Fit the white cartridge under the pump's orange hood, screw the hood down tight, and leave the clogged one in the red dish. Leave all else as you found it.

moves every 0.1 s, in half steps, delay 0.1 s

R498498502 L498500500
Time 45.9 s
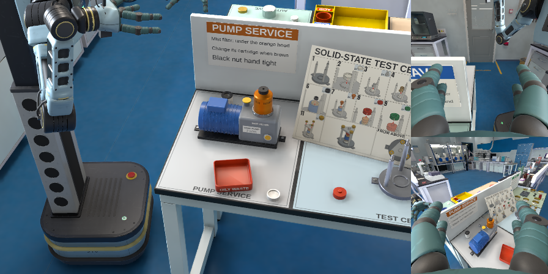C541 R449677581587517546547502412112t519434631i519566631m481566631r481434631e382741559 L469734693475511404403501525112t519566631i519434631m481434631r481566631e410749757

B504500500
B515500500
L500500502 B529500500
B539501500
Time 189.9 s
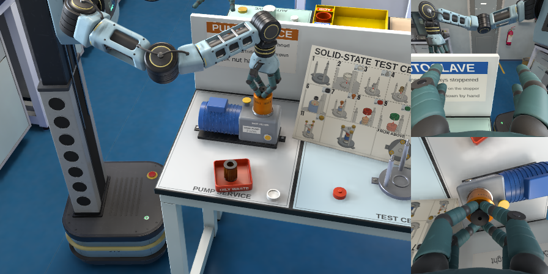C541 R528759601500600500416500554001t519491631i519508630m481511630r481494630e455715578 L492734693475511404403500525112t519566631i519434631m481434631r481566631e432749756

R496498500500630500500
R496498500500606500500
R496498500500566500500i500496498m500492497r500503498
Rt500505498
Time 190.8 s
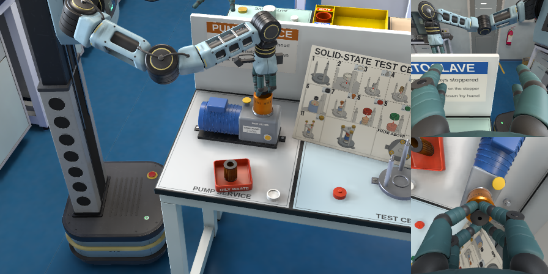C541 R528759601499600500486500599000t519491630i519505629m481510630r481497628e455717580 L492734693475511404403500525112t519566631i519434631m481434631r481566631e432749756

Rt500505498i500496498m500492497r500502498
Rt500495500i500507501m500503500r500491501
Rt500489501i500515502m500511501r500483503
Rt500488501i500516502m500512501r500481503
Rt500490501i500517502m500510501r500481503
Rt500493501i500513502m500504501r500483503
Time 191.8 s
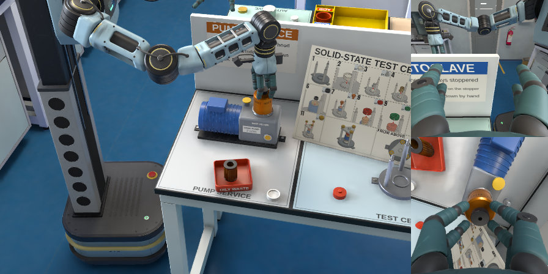C541 R528758601500600500487500599032t519476631i519524631m481522631r481475632e455717580 L492734693475511404403500525112t519566631i519434631m481434631r481566631e432749756

R490454497500500496500t500487500i500512500m500514500r500488500e499494494
R481434494499500492500m500512500e492488477
R464428485498500480500i500509500e468486439
R446430479499500470500e443484409
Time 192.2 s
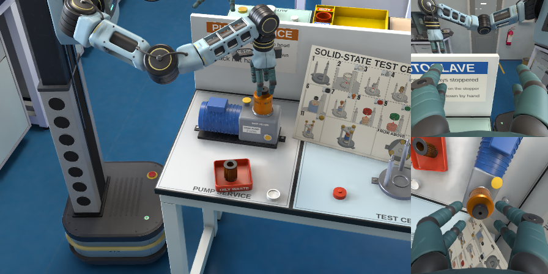C541 R527752600502600500487500599055t519464632i519535631m481535631r481465632e455716578 L492734693475511404403500525112t519566631i519434631m481434631r481566631e432749756

R431436472499500464500e422490399
R425440471498500462500
R427442473498500462500
R434448476499498464500
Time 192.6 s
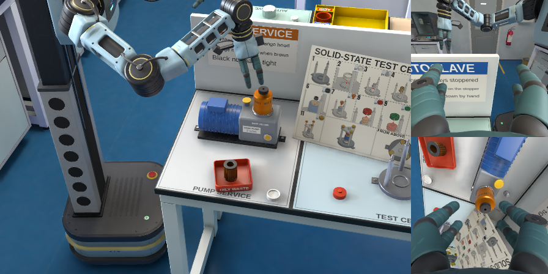C541 R517740596523597498488505599061t519461631i519538631m481539631r481462631e443714561 L492734692475511404403501525112t519566631i519434631m481434631r481566631e432749756

R448458483499498472500
R463472489500500482500
R479484494499500492500
hold
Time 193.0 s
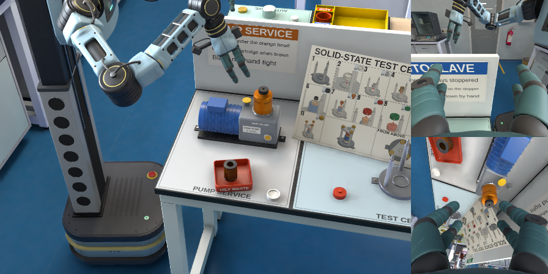C541 R508732592541591498489508599061t519461631i519539631m481539631r481462631e430712551 L492734692475511404403501525112t519566631i519434631m481434631r481566631e433749756

hold
hold
hold
hold
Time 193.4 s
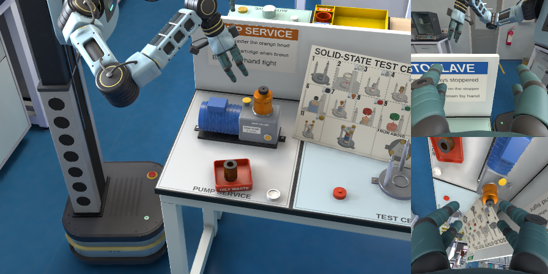C541 R507731592542591497489508599061t519461631i519539631m481539631r481462631e429711550 L492734692475511404403500525112t519566631i519434631m481434631r481566631e433749756

hold
hold
hold
hold
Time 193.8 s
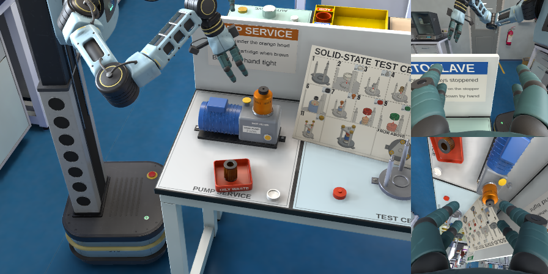C541 R507731592542591497489508599061t519461631i519539631m481539631r481462631e429711550 L492734692475511404403500525112t519566631i519434631m481434631r481566631e433749756

hold
hold
hold
hold
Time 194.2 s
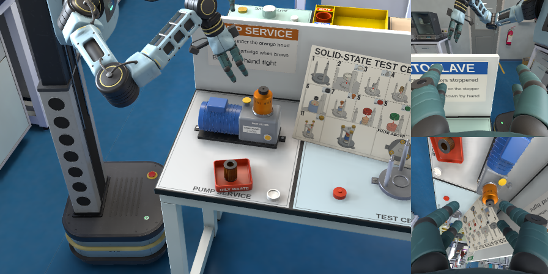C541 R507731592542591497489508599061t519461631i519539631m481539631r481462631e429711550 L492734692475511404403500525112t519566631i519434631m481434631r481566631e433749756

done
